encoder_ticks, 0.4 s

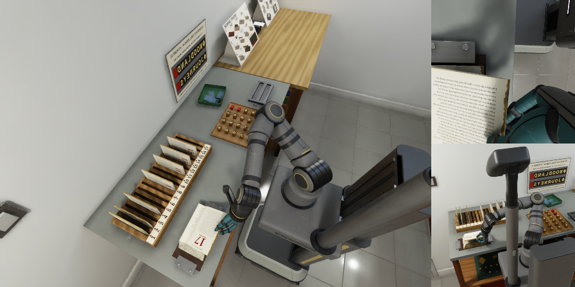R joints 35 65 101 137 98 -60 67, 301 290 99, 57 65 -50, -47 -24 -85, 1, tips 13 32 104, 17 46 105, 3 45 104. Torso joints 574. Base. Camera 206 451 887, 28 -52 -81, -90 -43 -4
2443,2783,3194,3608,3167,1369,2811,1,13,32,104,17,46,105,3,45,104,574,0,0,2048

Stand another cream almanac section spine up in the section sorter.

2601,2859,3328,3611,3265,1380,3034,0,14,45,99,17,38,102,3,41,102,574,0,0,2048
